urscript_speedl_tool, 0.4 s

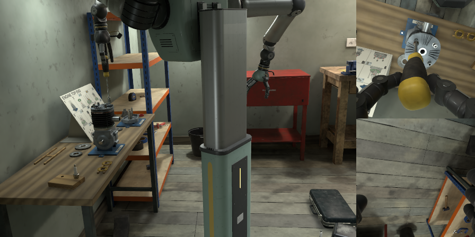R 419 394 1838, -23 96 13, -96 -21 -17, 117, tips 0 -68 145, 23 67 147, 0 67 147, -23 67 147. L -364 145 1623, 1 100 -2, 5 -2 -100, 24, tips 0 21 144, 23 -78 145, 0 -21 146, -23 -78 145. Base. Camera 596, -1 27 96, 100 5 0

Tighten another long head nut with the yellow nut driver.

speedl(in_tool([0.000, 0.000, 0.000, 0.00, 0.00, 0.00]), a=5) # right
rq_move(17) # right
set_thumb([0.000, 0.000, 0.000]) # right
set_index([0.000, 0.000, 0.000]) # right
set_middle([0.000, 0.000, 0.000]) # right
set_ring([0.000, 0.000, 0.000]) # right
speedl(in_tool([0.001, 0.001, 0.001, 0.02, 0.01, 0.18]), a=5) # left
rq_move(237) # left
set_thumb([0.000, 0.000, 0.000]) # left
set_index([0.000, 0.000, 0.000]) # left
set_middle([0.000, 0.000, 0.000]) # left
set_ring([0.000, 0.000, 0.000]) # left
set_base([0.000, 0.000, 0.000])
